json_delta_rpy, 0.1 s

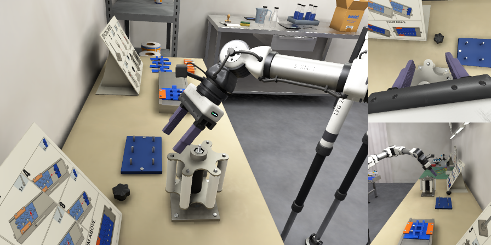R 833 -31 195, 60 0 -80, 0 -100 0, 66. Camera 1017 438 546, -34 -78 -52, -93 36 7

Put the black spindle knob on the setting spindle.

{"arm": {"position": {"x": 12.9, "y": -6.5, "z": -6.9}, "rotation": {"roll": 0.0, "pitch": -0.1, "yaw": 3.9}}}
